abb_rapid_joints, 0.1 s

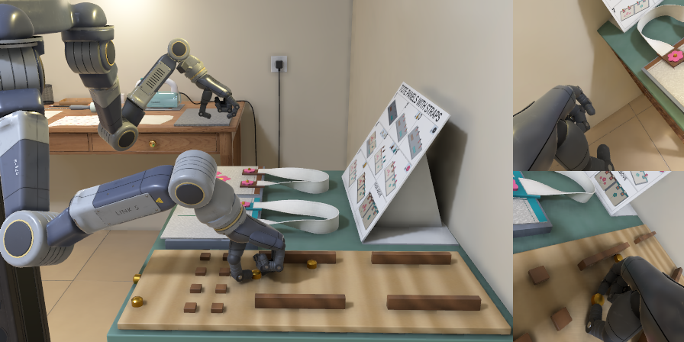R joints 56 36 -43 84 48 -81 -38, 525 -322 11, 0 0 -100, 86 51 0, 6, tips 18 31 106, 18 60 107, 6 44 73, -10 40 65, -22 39 59. L joints 87 38 -41 112 51 -102 -17, 374 439 128, 0 0 -100, -100 0 0, 30, tips 16 -16 107, 16 -78 108, 6 -44 74, -10 -40 66, -21 -39 60. Torso joints 531. Base. Camera 571 -1152 473, -5 95 -30, 100 5 -1
T_ROB_R: MoveAbsJ [55.9,35.6,-42.6,83.9,48.3,-80.8,-38.5], vmax, fine, tool0;
T_ROB_R: g_MoveTo 6.2;
T_ROB_R: Set_thumb [17.6,30.7,106.1];
T_ROB_R: Set_index [18.1,60.2,107.4];
T_ROB_R: Set_middle [6.4,43.7,73.0];
T_ROB_R: Set_ring [-9.9,39.9,65.0];
T_ROB_R: Set_little [-21.6,39.0,58.8];
T_ROB_L: MoveAbsJ [86.7,37.8,-40.6,112.0,50.9,-101.6,-17.5], vmax, fine, tool0;
T_ROB_L: g_MoveTo 29.8;
T_ROB_L: Set_thumb [15.7,-16.0,106.9];
T_ROB_L: Set_index [15.9,-78.0,107.6];
T_ROB_L: Set_middle [6.4,-43.5,74.3];
T_ROB_L: Set_ring [-9.6,-39.9,66.4];
T_ROB_L: Set_little [-21.0,-38.8,59.8];
Set_torso [531.4];
Set_base [0.0,0.0,0.0];

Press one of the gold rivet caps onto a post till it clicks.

T_ROB_R: g_MoveTo 0.0;
T_ROB_R: Set_thumb [18.1,36.1,104.2];
T_ROB_R: Set_index [19.1,54.2,105.5];
T_ROB_R: Set_middle [6.4,43.7,70.0];
T_ROB_R: Set_ring [-9.9,39.9,62.0];
T_ROB_R: Set_little [-20.5,38.9,56.4];
T_ROB_L: g_MoveTo 30.2;
T_ROB_L: Set_thumb [15.9,-15.3,106.8];
T_ROB_L: Set_index [15.8,-78.1,107.5];
T_ROB_L: Set_middle [6.4,-43.7,73.7];
T_ROB_L: Set_ring [-9.6,-39.8,66.3];
T_ROB_L: Set_little [-20.8,-38.8,59.8];
Set_base [0.0,-0.2,0.0];
